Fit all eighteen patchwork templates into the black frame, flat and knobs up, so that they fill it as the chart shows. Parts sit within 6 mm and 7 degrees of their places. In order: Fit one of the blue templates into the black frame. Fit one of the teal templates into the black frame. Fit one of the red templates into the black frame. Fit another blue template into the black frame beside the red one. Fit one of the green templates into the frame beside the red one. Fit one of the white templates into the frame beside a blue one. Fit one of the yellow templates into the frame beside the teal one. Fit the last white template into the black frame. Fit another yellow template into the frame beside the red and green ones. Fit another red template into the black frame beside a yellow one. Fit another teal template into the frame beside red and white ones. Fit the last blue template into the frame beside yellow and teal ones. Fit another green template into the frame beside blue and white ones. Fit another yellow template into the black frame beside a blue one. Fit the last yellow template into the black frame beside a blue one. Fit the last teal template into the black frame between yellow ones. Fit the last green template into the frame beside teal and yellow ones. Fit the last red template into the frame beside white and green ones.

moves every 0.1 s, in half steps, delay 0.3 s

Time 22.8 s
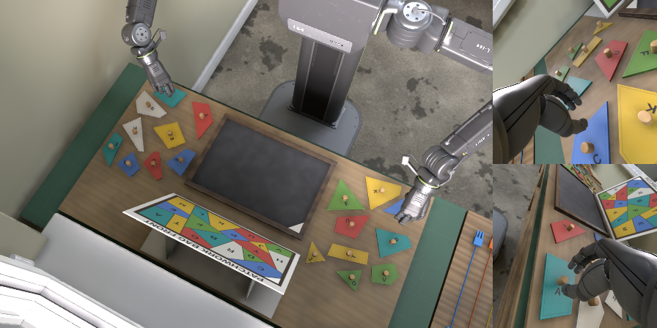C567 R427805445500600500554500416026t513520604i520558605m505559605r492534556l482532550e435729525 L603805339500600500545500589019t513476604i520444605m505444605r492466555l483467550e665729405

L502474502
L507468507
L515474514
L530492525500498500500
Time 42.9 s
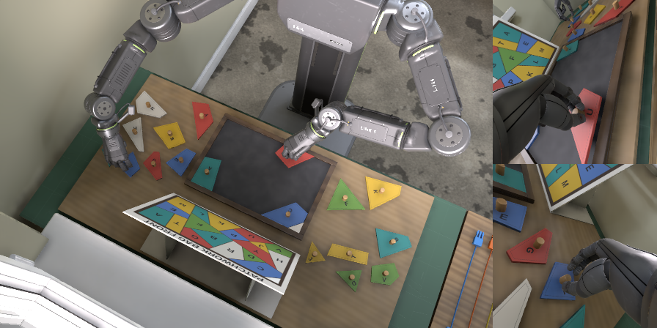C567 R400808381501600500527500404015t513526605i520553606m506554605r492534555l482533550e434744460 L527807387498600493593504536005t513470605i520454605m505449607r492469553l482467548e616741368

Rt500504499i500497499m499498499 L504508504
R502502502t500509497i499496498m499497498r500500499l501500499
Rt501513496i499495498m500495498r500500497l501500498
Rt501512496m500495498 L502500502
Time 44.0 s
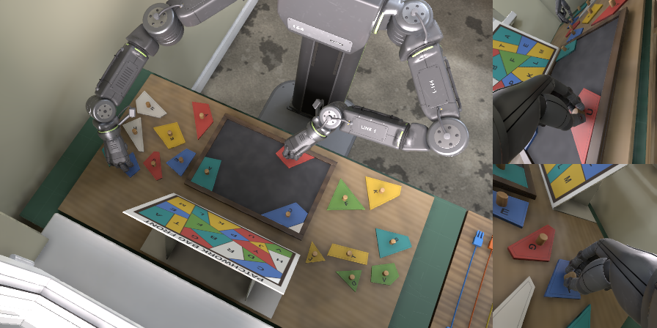C567 R400810381501600500527500404007t513530605i521548606m505550605r492533551l482533546e435745459 L528809388497600491593506535005t513470605i520454605m505449607r492469553l482467548e616743369

Rr500499501
hold
Rm500497499
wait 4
R504486502 L502502502t500496499i500501499m500502499
R506470501 Lt500501500i500501500m500501500
R518452500500506502500 Li500499500m500499500
R538442502500514502500e467452553 L502500502t500502500i500498500m500498500
R572442501500528502500e463440569 Lt500502500i500497500m500497500
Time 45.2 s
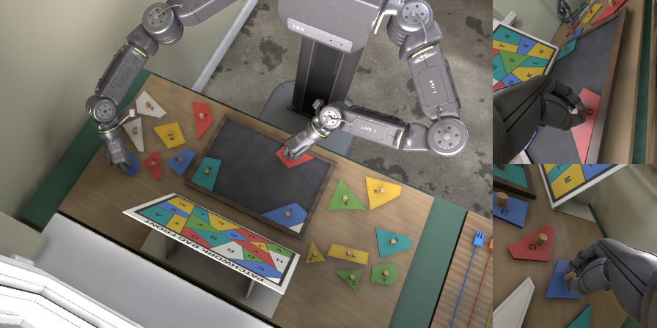C567 R400810381501600500527500404007t513530605i520547605m505550605r492532552l482533546e435745459 L528809388497600491593506535006t513470605i521454605m505448607r492469553l482467548e616743369

R604452502500542500500 L502498500t500503500i500496500m500497500
R632468503500552498500 L502484500t500508500i500491500m500494499r500499501l500500501
R648482503498556496500 L502470498500498500500t500508500i500491501
R659492502498560496500 L507454493502494500500m500497499l500500501e505464494
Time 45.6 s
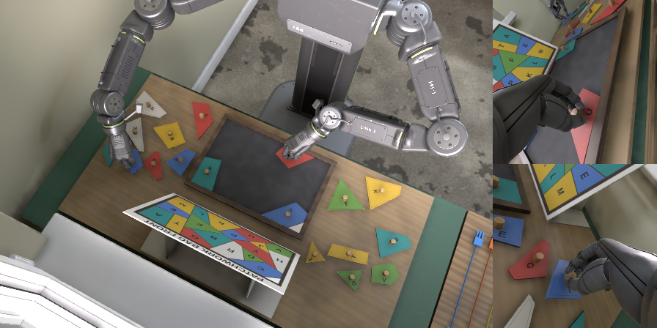C567 R409800381498600501513501401007t512530605i520547605m505550605r492532552l482533546e429735470 L527809388497600491593506535012t513473605i521451605m505445607r492469553l482467548e616744369

R661496500498562498500 L514446481506490499500i499497500r500498501l500500502
R659496498496564498500 L530454457512478497500
R657496495494566499500 L547472430514464497500
R657494495496566500500e533524407 L568486402512448497500
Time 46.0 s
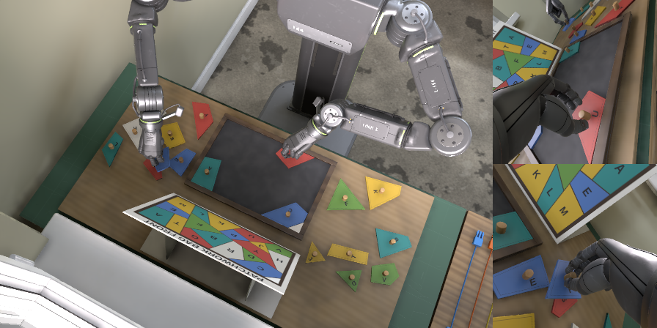C567 R434799381499600502480502402007t512530605i520547605m505550606r492532552l482533546e428728473 L528803387497600493592505538026t513480605i520442606m505441606r492468554l482468549e618739368

R659496496496566500500e550512380 L582494383508438499500r499499501
R661496496498566500500e570486356 L589498372504430500500
R661500498500566500500 L594500367500428500500
R659498500502564500500e640396325 L594500365500426500500
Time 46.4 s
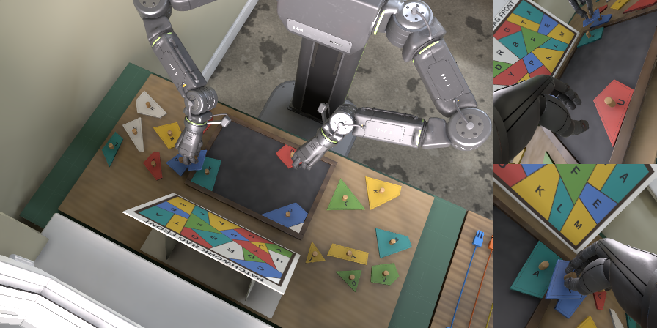C567 R460798380500600501446501416007t512530605i520547605m505550606r492532552l482533546e432731460 L537800372500600500580500560026t512480605i520442605m505441606r492467555l482467550e628734371

R655498499502564502500e679378331 L596498365498426500500
R647504500502566504500e703392355 L596498365498426498500
R641512502502564504500e704434389 L594498367498428498500
R622522502500556502500e676474423 L592498366498428498500
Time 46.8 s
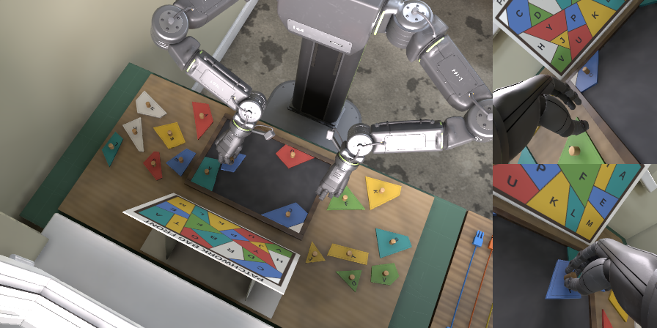C567 R487799379501600500419501441006t512530605i520547605m505550606r492532552l482533546e451719432 L553800350499600501549499587026t512481605i520442605m505441606r491466556l482467550e637733376

R598528502500544500500e635500451 L592498366498428498500
R564528500498528500500e589516471 L590498366498426498500
R534528501 L589502368498426498500
R514520501 L585512376498430498500
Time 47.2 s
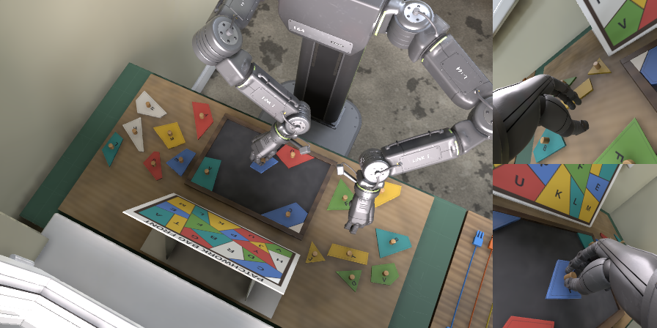C567 R507801378499600500405499467006t512530605i520547605m505550606r492532552l482533546e475712418 L566800330499600501514499599026t512481605i520442605m505441606r491466556l482467550e639733377

R506510503500502498500 L577522387496438498500e446512473
L561528414496452498500
L542528440496466498500
L523518466496480500500
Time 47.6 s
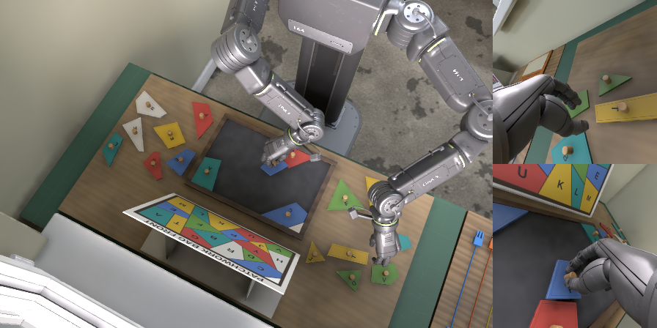C567 R513806378499600499403499476006t512530605i520547605m505550606r492532552l482533546e487714414 L581801307499600502473498596026t512481605i520442605m505441606r491466556l482467550e634733374

hold
L502502496
hold
hold
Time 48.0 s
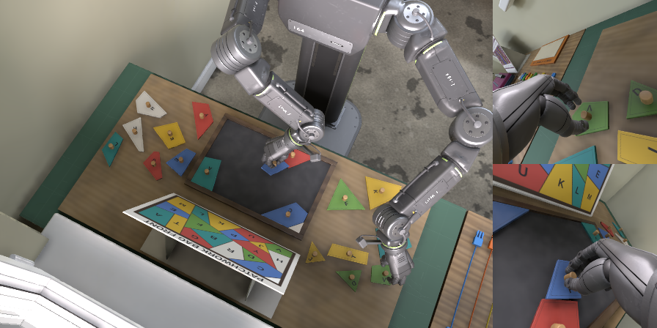C567 R513806378500600500403500476006t512530605i520547605m505550606r492532552l482533546e487714414 L588806297499600500455499589026t512481605i520442605m505441606r491466556l482467550e627736371

hold
L498498504
hold
R496500504
hold
R496502504
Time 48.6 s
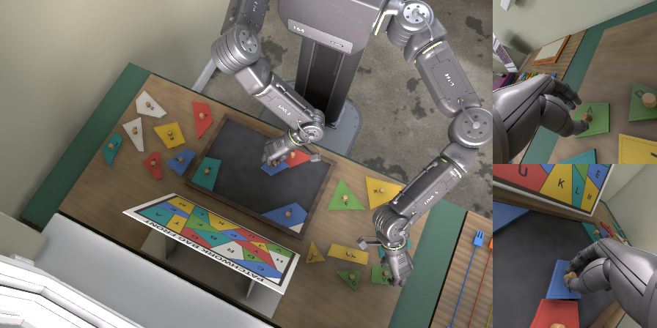C567 R513806378500600500403500476006t512530605i520547605m505550606r492532552l482533546e487714414 L588806297500600500455500589026t512481605i520442605m505441606r491466556l482467550e627736371

hold
hold
hold
R500498502502508504500e522496496 L500508502502500498500t500497500i500501500m500502500
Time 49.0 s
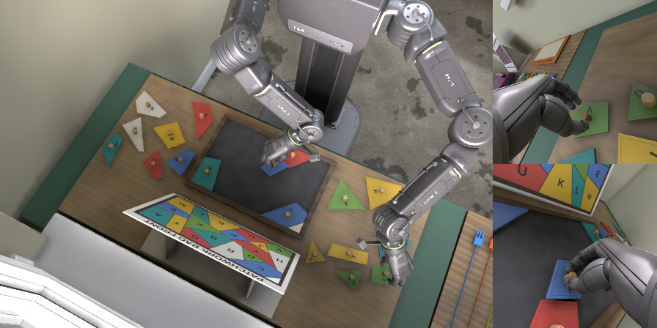C567 R513806378500600500403500476006t512530605i520547605m505550606r492532552l482533546e486715414 L588806297500600500455500589026t512481605i520442605m505441606r491466556l482467550e627736371

R500500500503514508500e539496494 L498520502t500493500i500505500m500506500
R502504500501514508500 L498526502
R502508500501508506500 L498524502t500494500i500505500m500506500
R500510502 L500514504t500494500i500505500m500506500
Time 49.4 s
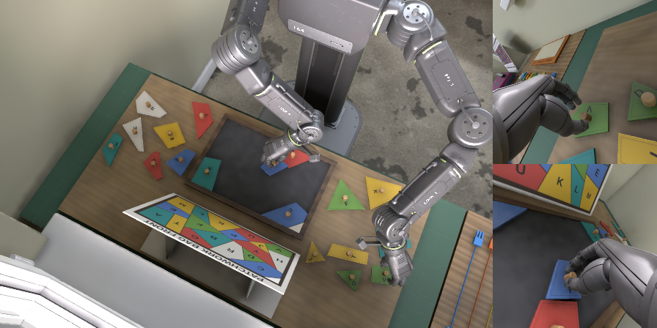C567 R512806378499600500402499478006t512530605i520547605m505550606r492532552l482533546e487714414 L588807297500600500455500589024t513479605i520442605m505442606r491466556l482467550e627736371

R498510504 L500506504t500494500i500505500m500506500
R499508506 Lt500494499i500505500m500506499
R501504506 Lt500499499i500505500m500501499
R501502506 Li500505500
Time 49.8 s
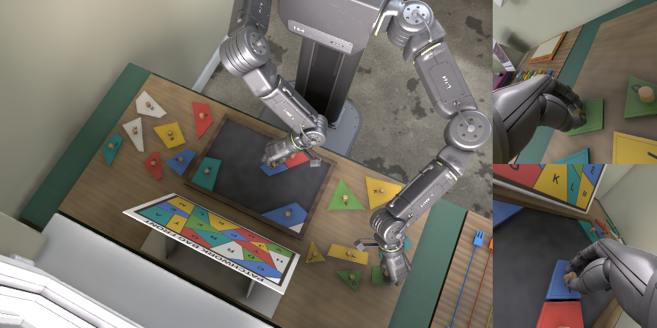C567 R513808378495600501402496483006t512530605i520547605m505550606r492532552l482533546e492715413 L588810297500600501455499589009t513472605i520450605m505449606r491466556l482467550e625738370

Lt500493498i500501499m500504498
Lt501488497i499502499m500506498r500500498l500499498
Lt501489498i499501499l501500498
R500498502 Lt500491498i499502499r500500497l501500498
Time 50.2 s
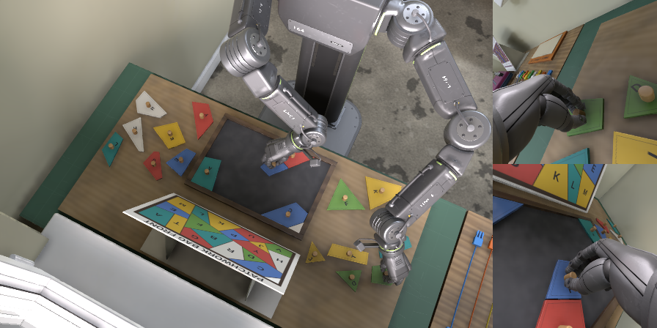C567 R513809379495600501402496483006t512530605i520547605m505550606r492532552l482533546e492716413 L588811297500600501455499589007t513472605i520453606m505450606r491466556l482467550e625738370

Li500503499l501500498
Lr500500498
hold
L498498504r500500498l500500498
hold
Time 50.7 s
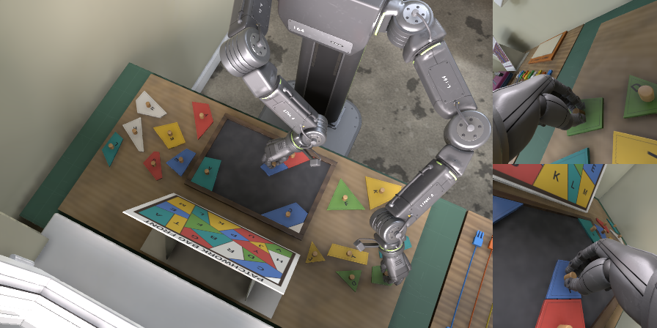C567 R513809379495600501402496483006t512530605i520547605m505550606r492532552l482533546e492716413 L588811297500600501455500589006t513470605i520453605m505450606r491466552l482467547e625738370

hold
hold
Lm500504499r500501501l500499499
hold
hold
Lm500505498r500501501
hold
Lm500504499
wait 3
R500500502t500505499i499497499m500498499 L500486502
Rt499500500i500499500m500499500 L498470504
Rt500499500i500501500m500501500 L495452512498510500500
Rt500499500i500502500m500502500 L488442523498526502500
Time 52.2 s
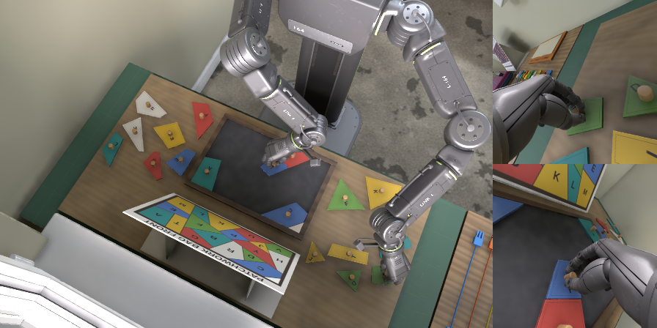C567 R513809379495600501402496483007t512530605i520547605m505550606r492532552l482533546e492716413 L588811297500600501455500589006t513469605i520453605m505449607r492468552l482466545e625738370

Rt501498500i500503500m500503500 L478444542500550502500
Rt501497500i500503500m500503500 L468450561500572500500e563468530
R500486504t501492500i500509500m500507500r500501501l500500501 L458466576500592500500
R498470504r500501502e500474504 L453482586500604500500
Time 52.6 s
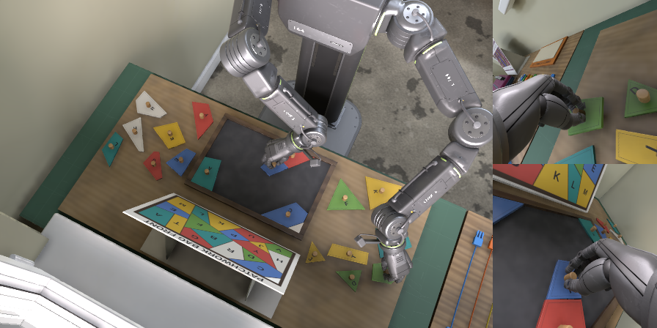C567 R513809378495600501402496483010t512528605i521549606m505552606r492532552l482533546e492716413 L587803299500600500462500593006t513469605i520452605m505448607r492468552l482466545e631734373

R489452507498500498500m500503500r500501503l500500501 L451492592500610500500
R475444514499500494500l500500501 L449496593502612500500
R445456529499500492500i499501500l500500501e425466523 L449498593502614502500
R415476546499498494500l500500501e400474532 L449498591502614502500
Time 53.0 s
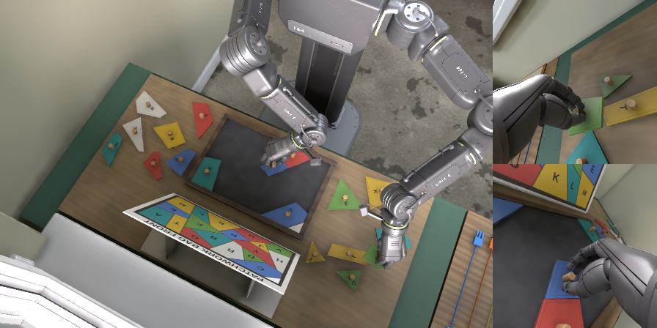C567 R513807379495600501402496483023t513522605i521556606m505558606r492533553l482533546e492714413 L581798309501600500505500600006t513469605i520452605m505448607r492468552l482466545e639731377

R383490561498498496500l500500501e391470544 L449498591500614502500
R362498573500496498500l500500501e388464555 L449498591500612502500
R353498580l500500502e381470569 L449496591500614504500
R349500584500496500500e380476581 L449496591502614504500
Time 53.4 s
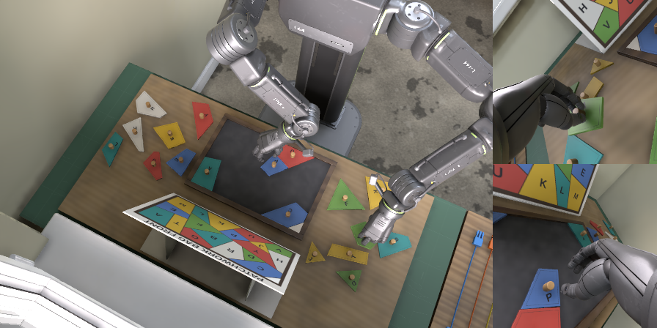C567 R503800384499600500402499482026t513520605i520559606m505559606r492533555l482533548e477706419 L572798326501600500570499571006t513469605i520452605m505448607r492468552l482466545e647730383

R347500585e384478591 L447496591502614502500
R345500585500498500500e385484607 L447498591502614502500
R347498583502498500500e370512636 L447498591502614502500
R347498583502496500500e363542667 L449498593502614502500
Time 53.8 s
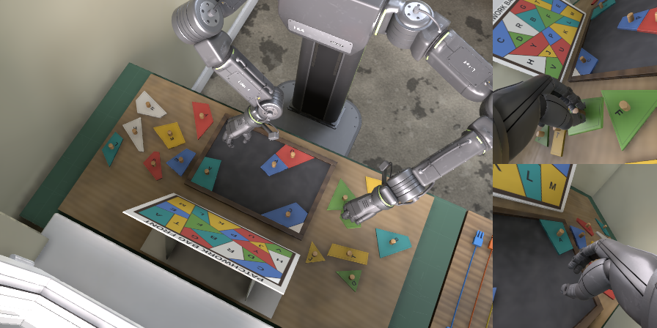C567 R479800396500600499402500480026t513520605i520559606m505559606r492533555l482533549e457701432 L564798341501600500599499514006t513469605i520452605m505448607r492468552l482466545e644730381

R347500585e372564694 L449498593502614500500
R345502585500496502500e397572711 L449500593502614500500
R345504585e428578716 L449508591502612500500
R347506583500498502500e459582709 L453516586502608500500
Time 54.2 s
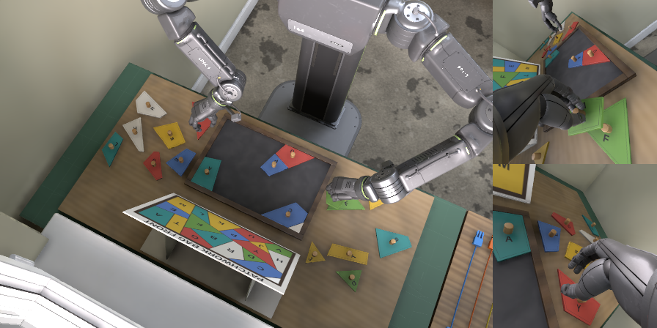C567 R454799410501600500402501478026t513520605i520559606m505559606r492533555l482533550e435705458 L556798355500600499588499452006t513469605i520452605m505448607r492468552l482466545e635732375

R356514578500498502500e486586684 L461524572502592500500e407510467
R370524572e504578647 L470530557500572500500e416502474
R398528556500498504500e506556597 L482532536500546500500
R428528541e507536555 L492530519500524500500
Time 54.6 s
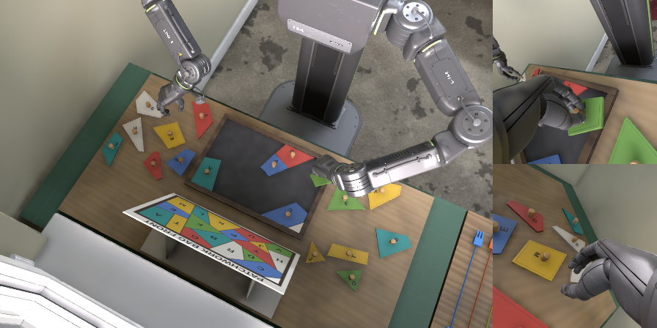C567 R428800424501600500403501476026t513520605i520559606m505559606r492533555l482533550e426718493 L548800370500600499542500409006t513469605i520452605m505448607r492468552l482466545e620735368

R460518522e504518524 L499520508
Re501508506
hold
L502500502
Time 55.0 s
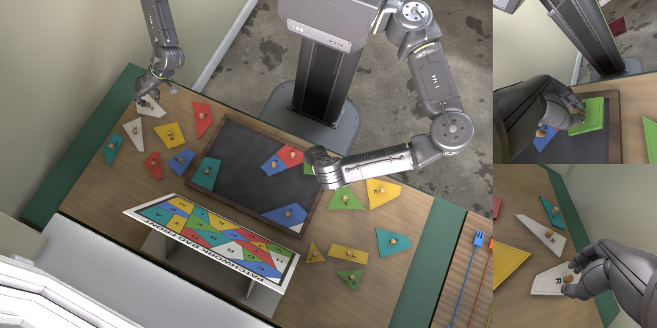C567 R413804432501600500403501475026t513520605i520559606m505559606r492533555l482533550e428725505 L544804376500600499518500402006t513469605i520452605m505448607r492468552l482466545e613735366

hold
hold
hold
hold
R504496498 L504500500
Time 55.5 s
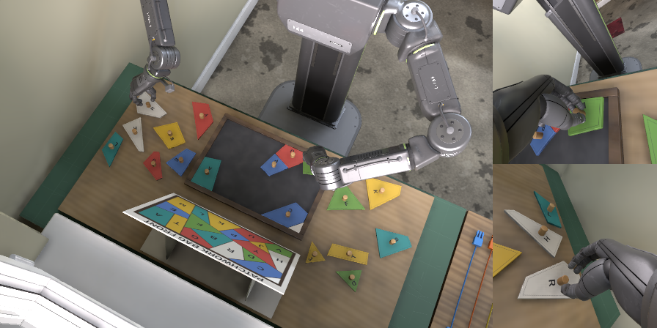C567 R411806433500600500403500475026t513520605i520559606m505559606r492533555l482533550e428726507 L544806376500600500517500401006t513469605i520452605m505448607r492468552l482466545e613736366

hold
hold
R504498500
hold
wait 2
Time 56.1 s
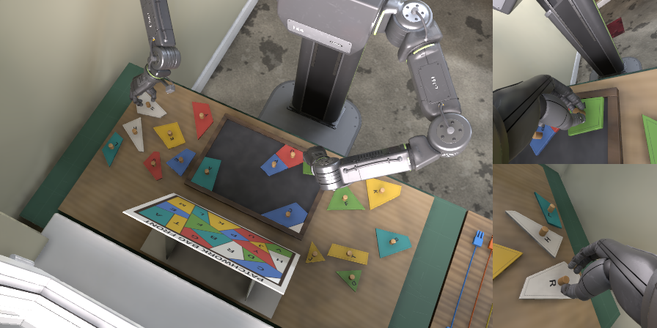C567 R411806433500600500403500475026t513520605i520559606m505559606r492533555l482533550e428726507 L545806376500600500517500401006t513469605i520452605m505448607r492468552l482466545e613736366

R500510502t500507500i500494500m500494500 L506502499505500509500
R500522502 L508506497511498515500
R500526502t500507499i500494499m500494499e497510488 L508508497511498515500e517514508
R502524502t500506499i500494499m500494499e497512490 L506510499e510512505
R502516502t500505500i500495500m500494500e499508494 L504510500
R502510502500500500500t500504500m500495500e500508496 L502510502
